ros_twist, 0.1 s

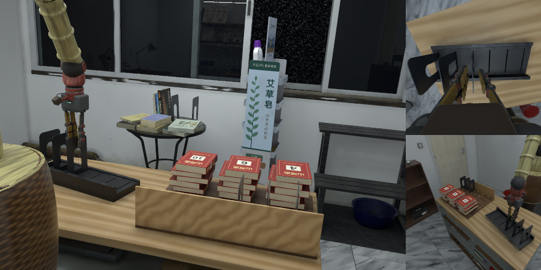R 649 75 160, 1 1 -100, -29 -96 -1, 28. Base. Camera -595 -602 588, 95 15 -27, 17 -98 5

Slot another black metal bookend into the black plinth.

twist: {linear: {x: -0.004, y: 0.000, z: 0.041}, angular: {x: 0.00, y: 0.00, z: 0.00}}
gripper: {position: 0.028}
cmd_vel: {linear: {x: 0.000, y: 0.000}, angular: {z: 0.00}}
